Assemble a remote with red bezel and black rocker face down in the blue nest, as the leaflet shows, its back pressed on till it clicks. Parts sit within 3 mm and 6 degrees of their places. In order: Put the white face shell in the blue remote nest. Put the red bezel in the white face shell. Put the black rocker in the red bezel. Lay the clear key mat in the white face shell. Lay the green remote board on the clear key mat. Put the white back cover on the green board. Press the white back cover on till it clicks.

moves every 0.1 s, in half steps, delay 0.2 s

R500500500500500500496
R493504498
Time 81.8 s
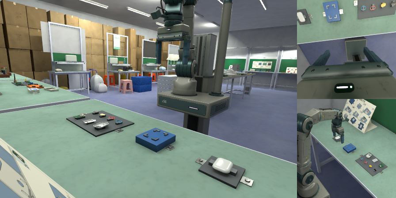C513 R518500408501600500427501569110e545412487

R482510494500498500489
R463520487500494500500
R441532480500492500487
R421542473500490500500
R411548470500490500488
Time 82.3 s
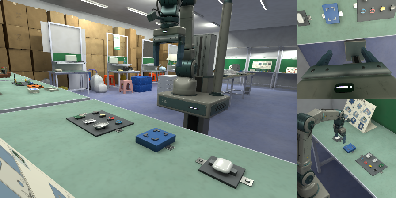C513 R511503406501600500425501566082e541413482

R406550470500488500500
R405550469500488503487
R406552467500488503500
R407552469498488501490
R407552469498488501500
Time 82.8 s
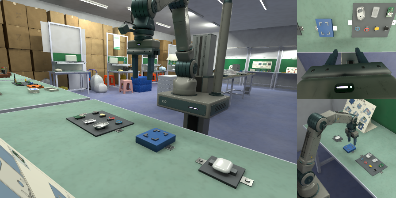C513 R487516398500600501419500558057e526422468

R406554470498490501500
R410556469500490500500
R411560470500490500500
R425566474500490503500
R443572480500492503500
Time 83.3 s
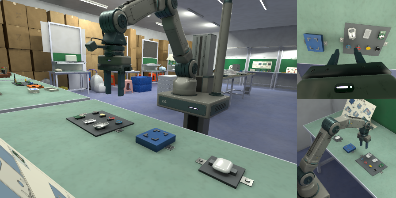C513 R464531389501600500414501550047e510437456

R468564488
R485546495
R497524500
hold
R500502500
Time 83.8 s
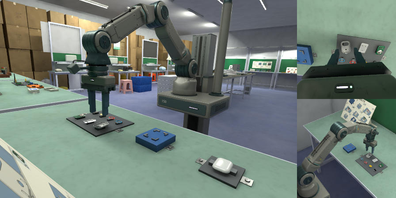C513 R456545387500600500412500547047e503447450

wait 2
R501504502
R504510502
R505520503
R505532503
R505536503
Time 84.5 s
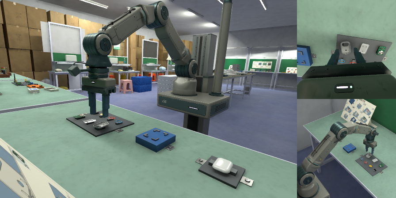C513 R456546387500600500412500547047e503447450

R505536503
R504528502
R501518502
R500508500
hold
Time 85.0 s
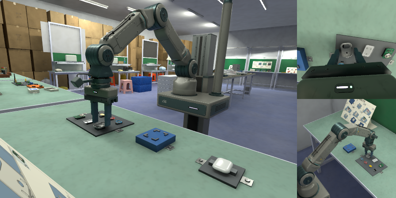C513 R457555388500600500412499547047e501450448

R500502500499500498487
hold
hold
hold
hold
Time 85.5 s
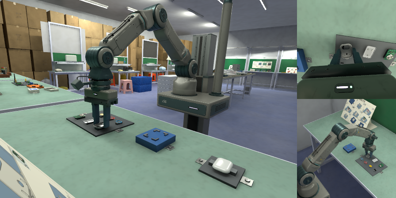C513 R457555388500600500412500547036e501450449

hold
R500486500
R506470498
R528454489500502500500
R554448477500506500500
R584458465501512502500
R601474458500516500500
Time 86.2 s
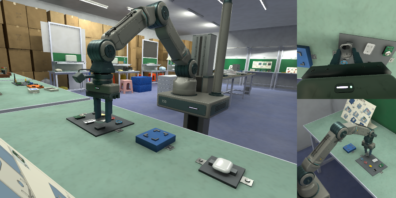C513 R462547385500600500413500549037e505445450

R608488454500516500500
R607496456500516500500
R607500456500518500500
R604504456500518500500
R595510461500514500500
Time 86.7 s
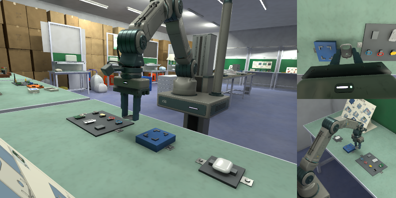C513 R490544374500600500421500561037e520440444

R578516468499510498500
R545522482
R516524494
R500516500
hold
